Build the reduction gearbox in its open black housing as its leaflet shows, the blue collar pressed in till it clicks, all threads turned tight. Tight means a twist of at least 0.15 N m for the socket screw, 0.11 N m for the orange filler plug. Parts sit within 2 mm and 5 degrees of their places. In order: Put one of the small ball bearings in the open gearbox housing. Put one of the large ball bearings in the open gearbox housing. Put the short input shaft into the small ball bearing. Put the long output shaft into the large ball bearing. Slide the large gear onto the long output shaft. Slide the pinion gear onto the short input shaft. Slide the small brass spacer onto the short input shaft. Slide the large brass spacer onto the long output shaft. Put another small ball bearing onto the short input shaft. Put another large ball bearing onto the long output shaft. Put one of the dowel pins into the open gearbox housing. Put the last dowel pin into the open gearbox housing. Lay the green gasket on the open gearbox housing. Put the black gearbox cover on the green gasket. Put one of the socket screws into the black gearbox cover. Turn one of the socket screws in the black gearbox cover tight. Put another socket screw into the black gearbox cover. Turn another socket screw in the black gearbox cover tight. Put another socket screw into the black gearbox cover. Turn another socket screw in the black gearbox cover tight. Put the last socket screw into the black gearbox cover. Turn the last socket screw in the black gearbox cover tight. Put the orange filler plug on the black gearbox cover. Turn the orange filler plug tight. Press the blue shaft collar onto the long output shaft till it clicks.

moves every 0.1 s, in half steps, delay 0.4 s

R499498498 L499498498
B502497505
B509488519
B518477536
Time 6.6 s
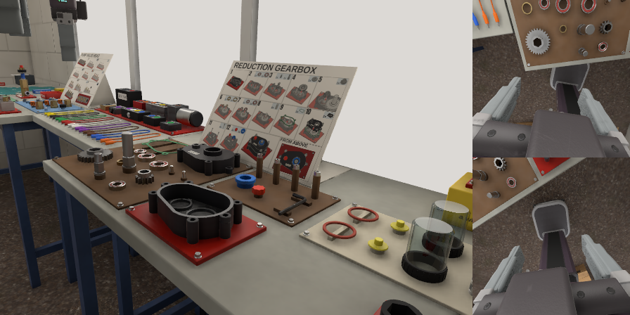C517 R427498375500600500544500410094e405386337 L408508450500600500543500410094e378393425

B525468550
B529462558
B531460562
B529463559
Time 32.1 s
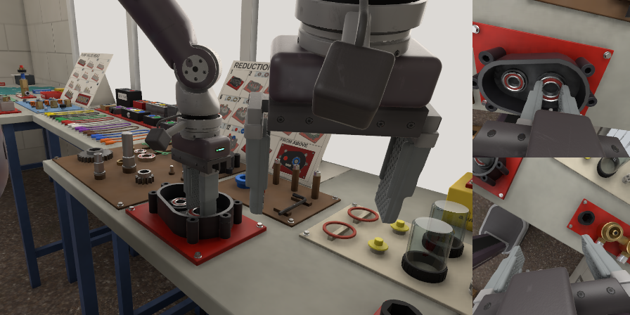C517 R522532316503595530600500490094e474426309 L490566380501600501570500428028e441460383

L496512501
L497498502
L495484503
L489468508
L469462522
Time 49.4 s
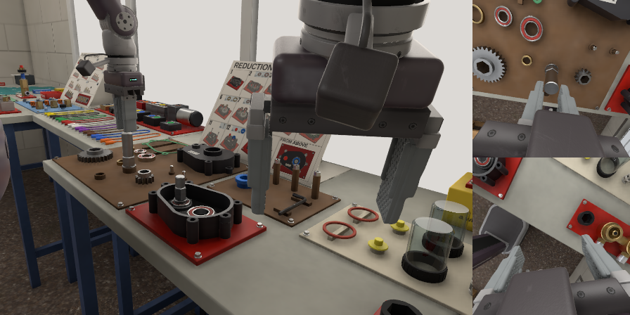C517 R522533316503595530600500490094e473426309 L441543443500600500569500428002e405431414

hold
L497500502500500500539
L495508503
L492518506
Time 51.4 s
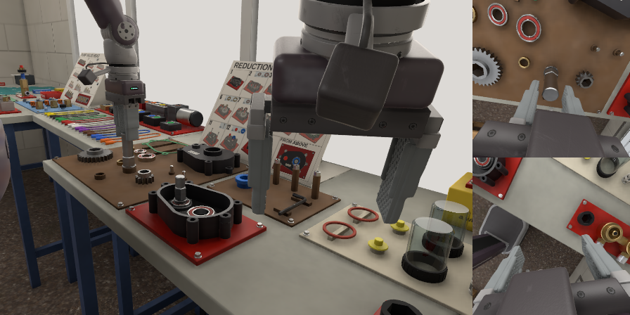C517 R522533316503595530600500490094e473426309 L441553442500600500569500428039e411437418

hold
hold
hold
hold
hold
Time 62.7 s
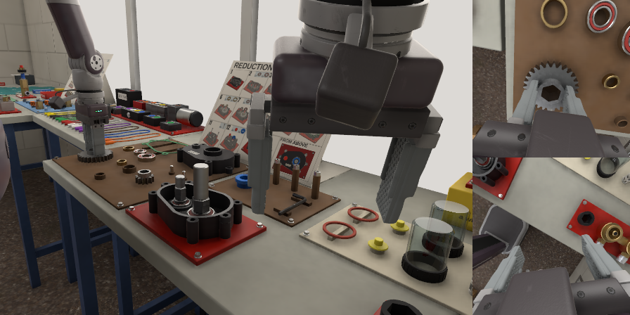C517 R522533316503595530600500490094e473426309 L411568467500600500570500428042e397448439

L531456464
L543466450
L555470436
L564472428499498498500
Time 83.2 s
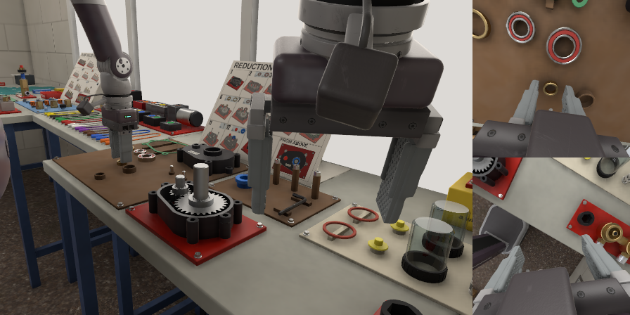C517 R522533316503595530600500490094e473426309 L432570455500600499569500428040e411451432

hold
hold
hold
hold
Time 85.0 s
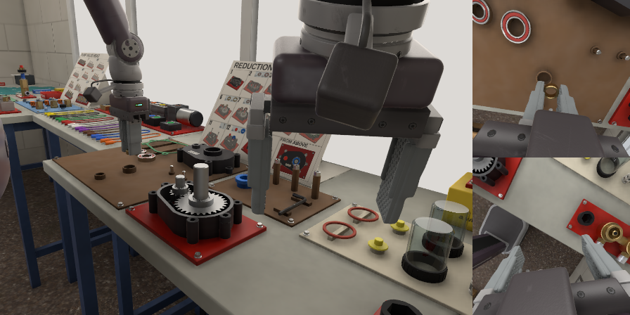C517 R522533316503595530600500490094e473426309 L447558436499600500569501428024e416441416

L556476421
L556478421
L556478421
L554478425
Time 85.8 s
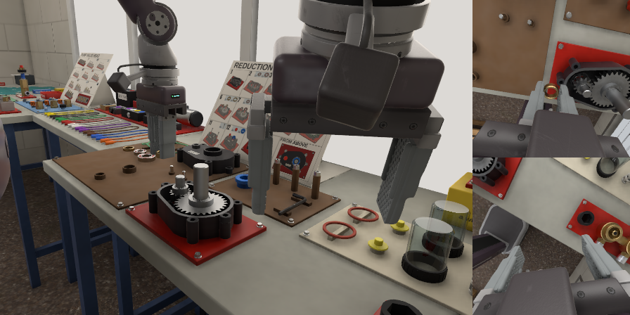C517 R522533316503595530600500490094e473426309 L472548401499600500569501428024e425440394

L505522489
L499514498
hold
hold
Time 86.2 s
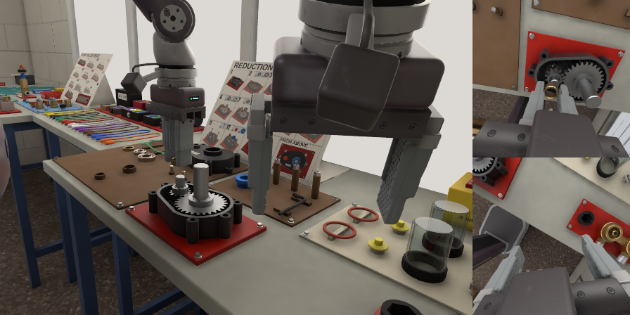C517 R522533316503595530600500490094e473426309 L480550391499600500569500428024e430444389

hold
L497500500
L497504500
L497508500
L497508500
L497508500
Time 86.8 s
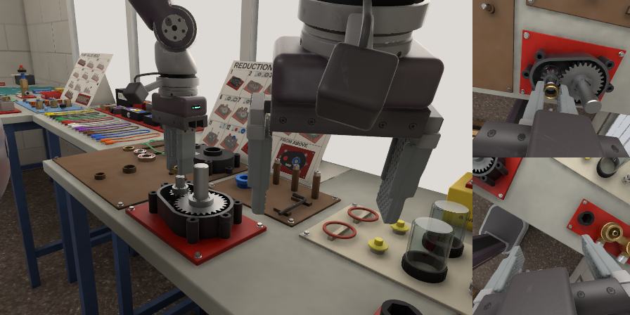C517 R522533316503595530600500490094e473426309 L480552391500600500569500428024e431445389

L497508500
L497510500
L497510500
L498508501
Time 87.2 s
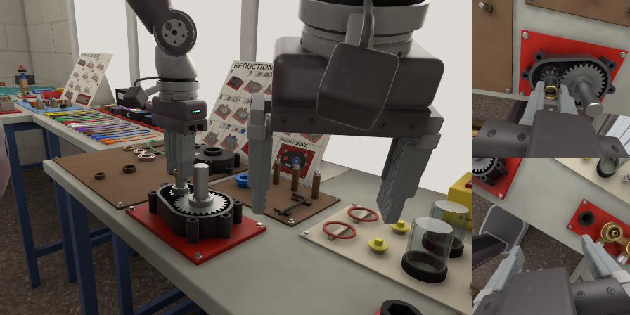C517 R522533316503595530600500490094e473426309 L480554391500600500569500428024e432446389

L498508501
L497508500
L497508500
L497506500
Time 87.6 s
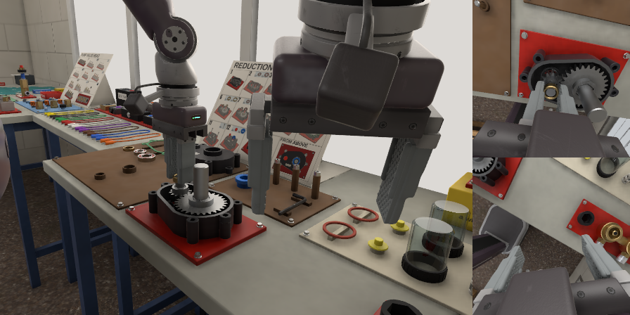C517 R522533316503595530600500490094e473426309 L480556391499600500569500428024e433448389

hold
hold
L497500500500500500510
L497498500500500500509
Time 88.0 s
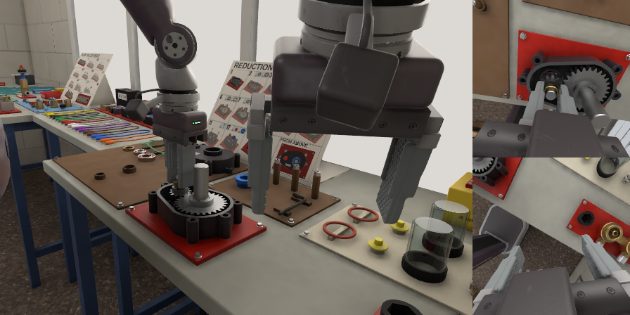C517 R522533316503595530600500490094e473426309 L480559391500600500569500428024e434449389

hold
hold
hold
hold
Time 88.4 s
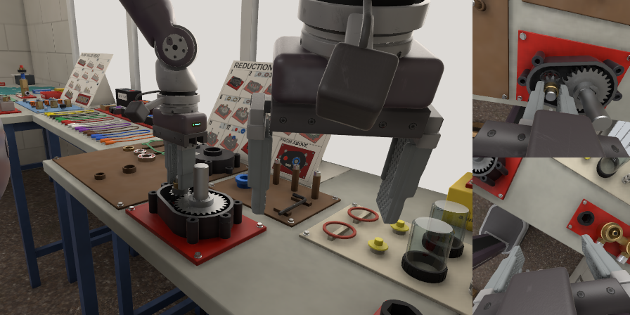C517 R522533316503595530600500490094e473426309 L480559391499600500569500428034e434449389

L497484500
L496466501
L493446507500498500500
L488434521
L470448551
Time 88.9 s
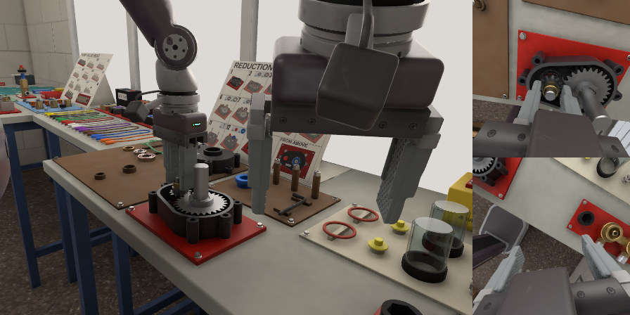C517 R522533316503595530600500490094e473426309 L480557391499600500569500428033e433448389

L454470580500498500514
L447488594
L445496598500498500500
L443500597501498502500
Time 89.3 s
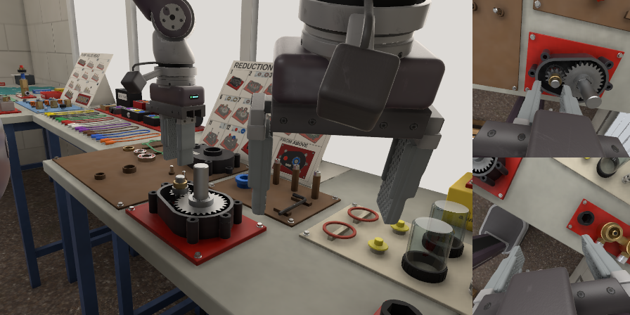C517 R522533316503595530600500490094e473426309 L477546396500600500570500429033e427440392

L443500597501498502500
L445500595501498502500
L443500599
L443500599503498500500
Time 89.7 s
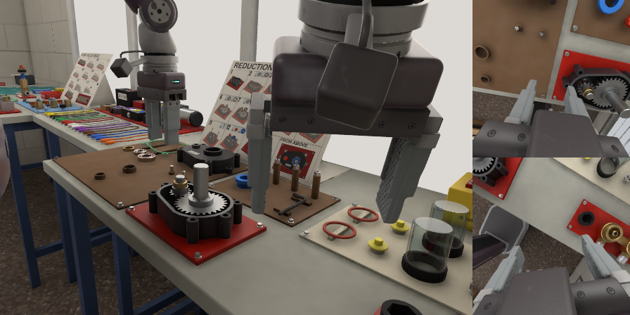C517 R522533316503595530600500490094e473426309 L465544417500600499571499430047e420436402

L445500598
L445498598503498500500
L443498599
L445500598501498502500
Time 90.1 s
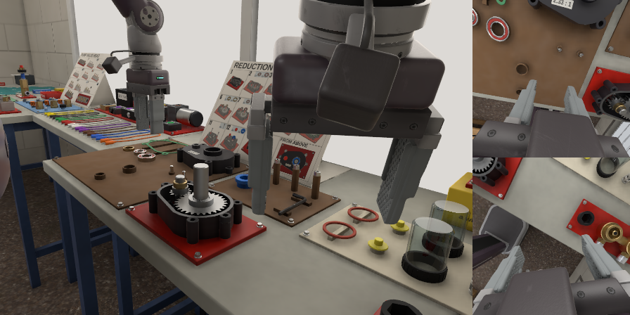C517 R522533316503595530600500490094e473426309 L454544439500600499572499431047e413436413

L445500598501496502500
L445500598
L445502598503498500500
L445516595503498500500
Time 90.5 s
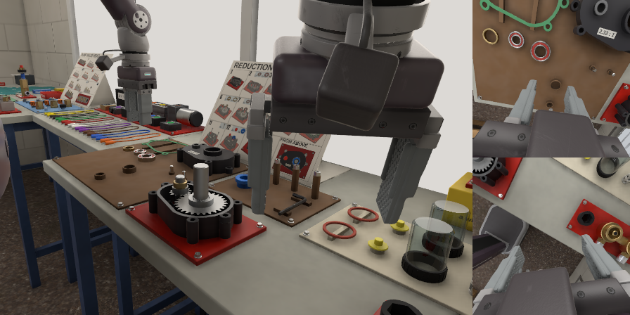C517 R522533316503595530600500490094e473426309 L442544460500600499573499432047e408438425

L450532585503498500500
L468554552
L488566521503498500500
L498560504
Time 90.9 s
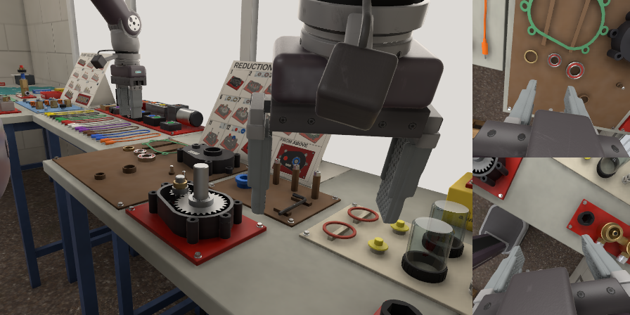C517 R522533316503595530600500490094e473426309 L431546481500600499575499434047e402444436

L499542498
L499522498
hold
hold
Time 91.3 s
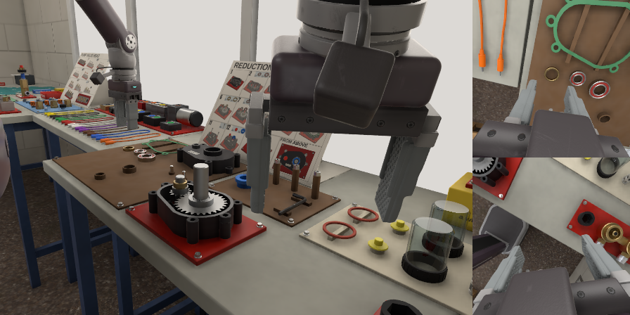C517 R522533317503595530600500490094e473426309 L426558488500600499576500435047e402453444

hold
hold
hold
L500498500
hold
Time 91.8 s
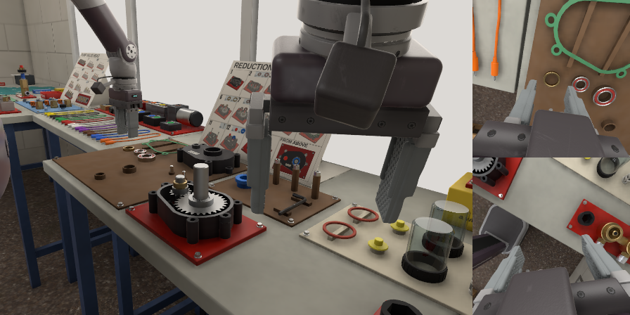C517 R522533316503595530600500490094e473426309 L427561488500600500576500435047e402455444

L499498498
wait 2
L499510498
L499522498
L498532497
L498538497
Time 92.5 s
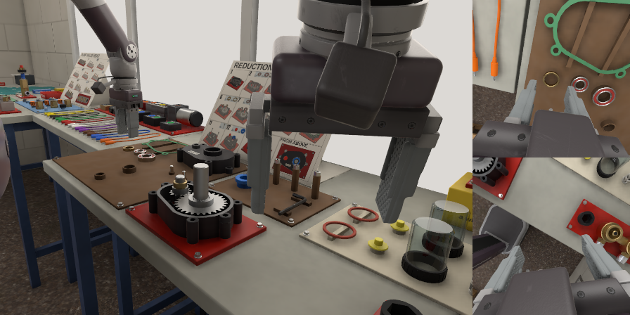C517 R522533316503595530600500490094e473426309 L427561488500600500576500435047e403455444

L499534498
L497524500
hold
L499502498
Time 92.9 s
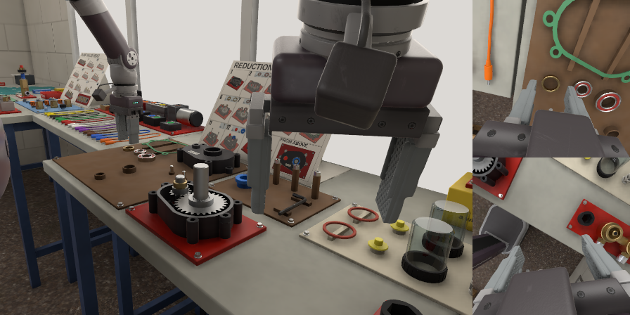C517 R522533316503595530600500490094e473426309 L427568487500600500576500435047e404459446

L499498498
hold
hold
L498498501500500500460
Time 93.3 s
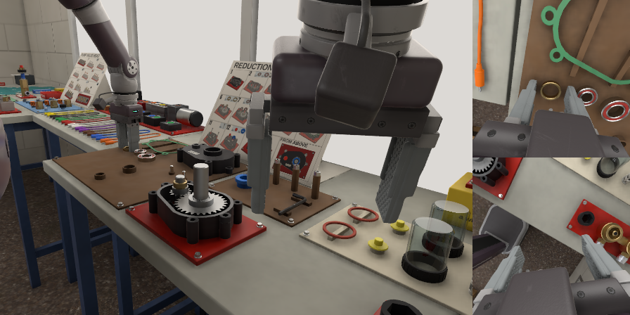C517 R522533316503595530600500490094e473426309 L427571487500600500576500435047e404462447

L500498500500500500460
L499498498500500500461
hold
hold
hold
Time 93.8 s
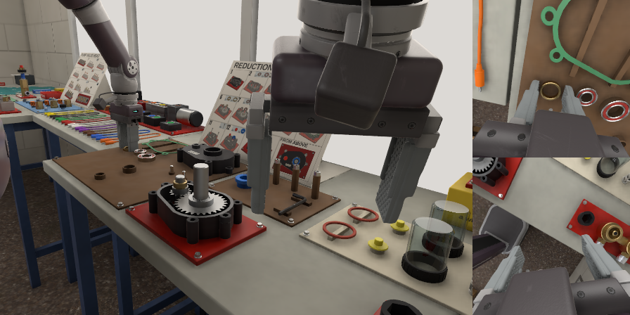C517 R522533316503595530600500490094e473426309 L427571488500600500576500435032e404462447

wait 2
L497488500
L500476497
L505466487
L513460474
L524464454
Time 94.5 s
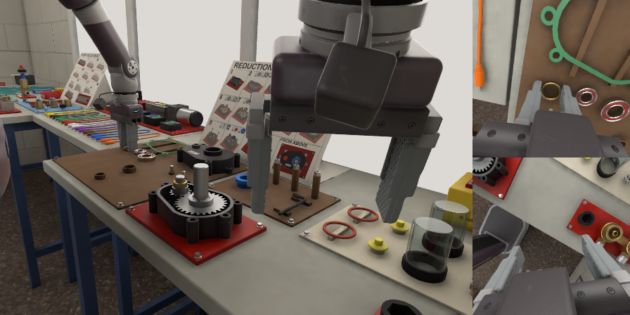C517 R522533316503595530600500490094e473426309 L427570488500600500576500435031e404461447

L535470436499502498500
L545474422
L552474411498502501500
L554474407498502501500
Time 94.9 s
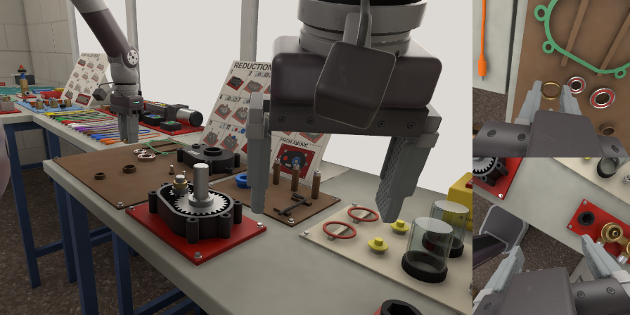C517 R522533316503595530600500490094e473426309 L430563482500600500576501434031e405454442

L552476407497502500500
L552478407
L553476409499502498500
L553476409499504498500
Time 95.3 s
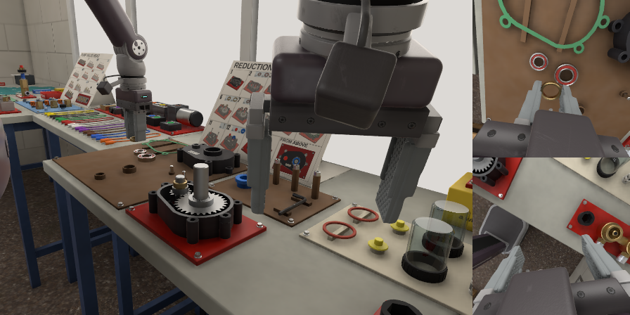C517 R522533316503595530600500490094e473426309 L441557463499600501574501433031e411446430

L552476407
L553476406
L553474406497502500500
L553476409
